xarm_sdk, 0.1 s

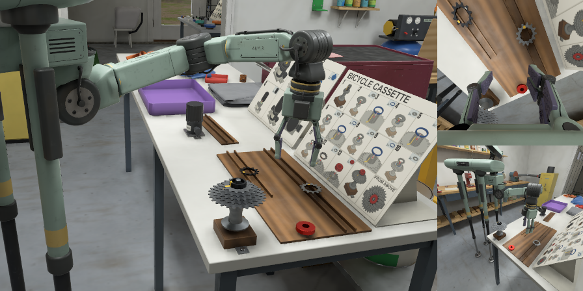R 565 -402 936, -2 0 -100, 49 -87 -1, 68. Base. Camera -237 -908 1322, 68 63 -37, 70 -72 5
arm.set_servo_cartesian([565.1, -401.8, 935.9, -179.5, 0.8, 29.2])
arm.set_gripper_position(482)
base.move(0.0, 0.0, 0.0)

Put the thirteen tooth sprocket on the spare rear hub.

arm.set_servo_cartesian([611.2, -402.2, 905.9, -180.0, -0.1, 34.7])
base.move(0.0, -0.1, 0.0)
